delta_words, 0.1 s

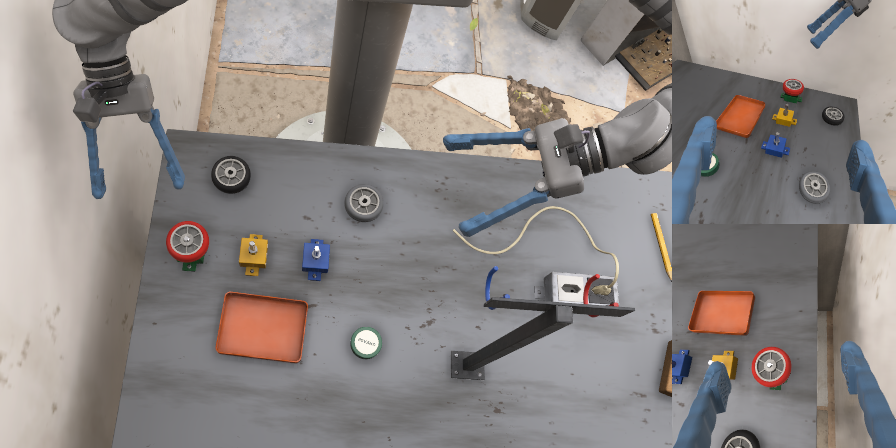R -243 906 398, 13 78 -61, -99 6 -14, 106. L 237 825 374, -89 45 -10, -9 5 99, 124. Camera 1130, 6 93 35, 100 -7 0

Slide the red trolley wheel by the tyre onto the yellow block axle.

R right 29 down 58 near 14 ccw 3 tipleft 2 close 5 L right 0 tipaway 0
